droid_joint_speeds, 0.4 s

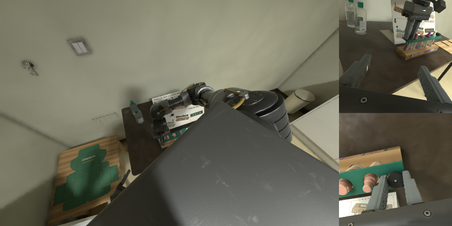R joints 46 36 -84 102 -75 -38 170, 367 -232 107, 0 0 -100, 36 93 0, 26. L joints 7 36 -82 100 18 7 -161, 293 24 148, 47 -86 -22, -88 -48 0, 83. Torso joints 929. Base. Head -44 54. Camera 99 -50 865, 42 -41 -81, -70 -72 0

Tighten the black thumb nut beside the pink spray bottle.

[0.02, 0.00, 0.00, 0.04, -0.04, -0.01, 0.03, 0.84, 0.00, 0.00, 0.00, 0.00, 0.00, 0.00, 0.00, 0.25, -0.001, 0.000, 0.000, 0.000, 0.00, 0.00]
